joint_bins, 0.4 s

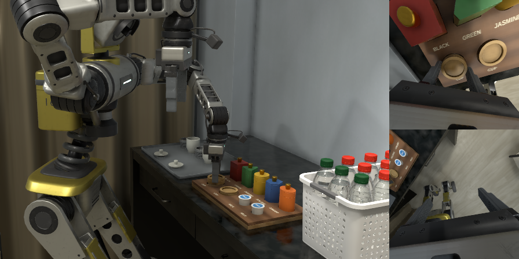R joints -8 126 37 119 -46 93 -135, 304 -265 391, 0 0 -100, 0 -100 0, 110. L joints 85 59 -112 119 -107 68 65, 351 235 48, 0 0 -100, 0 -100 0, 58. Torso joints 374. Base. Camera 485 -1259 576, -14 96 -24, 99 14 2

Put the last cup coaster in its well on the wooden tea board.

128 128 128 128 128 128 128 255 123 126 127 124 124 124 129 123 128 128 128 128
